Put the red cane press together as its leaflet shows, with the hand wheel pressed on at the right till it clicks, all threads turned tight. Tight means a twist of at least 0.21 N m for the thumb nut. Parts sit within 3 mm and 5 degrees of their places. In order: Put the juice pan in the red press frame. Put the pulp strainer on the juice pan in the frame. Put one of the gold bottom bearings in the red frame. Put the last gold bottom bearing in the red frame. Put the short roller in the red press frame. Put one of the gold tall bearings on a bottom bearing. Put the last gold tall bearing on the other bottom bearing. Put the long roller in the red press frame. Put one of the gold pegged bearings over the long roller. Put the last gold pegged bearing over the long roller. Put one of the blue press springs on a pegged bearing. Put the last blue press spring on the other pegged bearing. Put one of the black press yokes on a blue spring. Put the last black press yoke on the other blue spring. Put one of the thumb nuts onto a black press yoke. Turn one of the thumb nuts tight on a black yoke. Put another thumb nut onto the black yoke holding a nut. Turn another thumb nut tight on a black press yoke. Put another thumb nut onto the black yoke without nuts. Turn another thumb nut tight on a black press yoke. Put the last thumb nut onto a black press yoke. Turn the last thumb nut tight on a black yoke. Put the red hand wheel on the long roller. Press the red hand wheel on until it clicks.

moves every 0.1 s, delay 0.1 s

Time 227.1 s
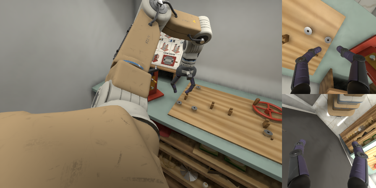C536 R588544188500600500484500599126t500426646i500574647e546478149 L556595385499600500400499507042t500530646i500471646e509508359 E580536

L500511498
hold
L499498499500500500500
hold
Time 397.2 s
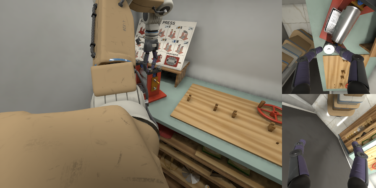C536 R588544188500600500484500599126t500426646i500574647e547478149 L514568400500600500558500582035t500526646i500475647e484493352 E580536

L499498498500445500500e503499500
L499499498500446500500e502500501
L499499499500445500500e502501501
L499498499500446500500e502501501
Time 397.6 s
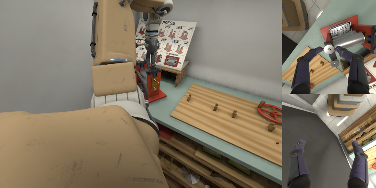C536 R588544188500600500484500599126t500426646i500574647e547478149 L514568400499600500471500596035t500526646i500474647e485493351 E580536

L499498499500445500500e502502501
L499499498500446500500e502501500
L499499498500446500500e501501500
L499498499501449499500t500496501i500505500e501501501
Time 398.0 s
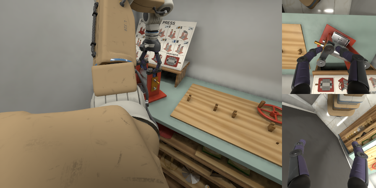C536 R588544188500600500484500599126t500426646i500574647e547478149 L514568400499600500415499553035t500526646i500474647e485493351 E580536

L499498499501455499500e501500500
L499498499500469500500t500495500i500505500
L499498499500485500500t500494500i500505500
Lt500494500i500505500
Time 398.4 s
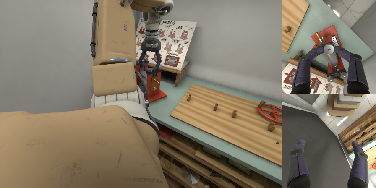C536 R588544188500600500484500599126t500426646i500574647e547478149 L514568400499600500401499489027t500522646i500479647e485493351 E580536

Lt500499499i500502499
Lt500495498i500508497
L499499498500511500500t500488495i500519492
L499499498500529500500t500478490i500532484
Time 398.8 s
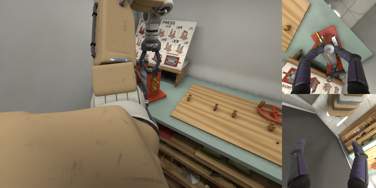C536 R588544188500600500484500599126t500426646i500574647e547478149 L514568400500600500401500489024t500521646i500480647e485493351 E580536

L499498499500544500500t500472485i500540477
L499498498500552500500t500472486
L499498498500556500500
L500497498500556500500e504497498
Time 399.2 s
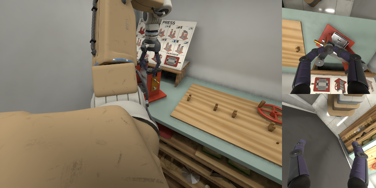C536 R588544188500600500484500599126t500426646i500574647e547478149 L513568400500600500411500545021t500519645i500481646e486490349 E580536

L499497498500554500500e501501502
L499497498500547500500
L499497498500537500500e503499500
L499497498500526500500
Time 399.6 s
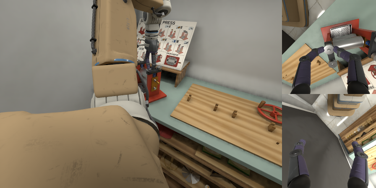C537 R588544188500600500484500599126t500426646i500574647e547478149 L514568400500600500475500597021t500519645i500481646e486489348 E580536

L499497498500520500500
L499497498501518500500e501502501
L499498498501518500500
L499497498500518500500
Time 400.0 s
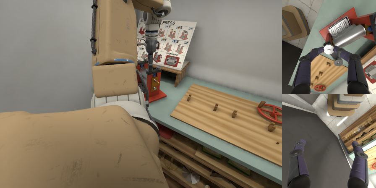C537 R588544188500600500484500599126t500426646i500574647e547478149 L513568400500600500506500600021t500519645i500481646e486489348 E580536

L499497498500518500500e503500501
L499498498500518500500
L499497498500518500500e501502502
L499497498500518500500
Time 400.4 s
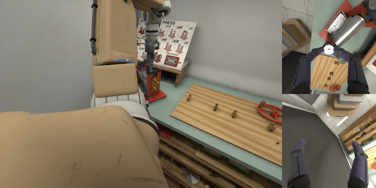C537 R588544188500600500484500599126t500426646i500574647e547478149 L514568400499600500534500594021t500519645i500482646e486489348 E580536

L499498498500518500500
L499497498500518500500
L499497498500519500500e501502502
L499498498500519500500
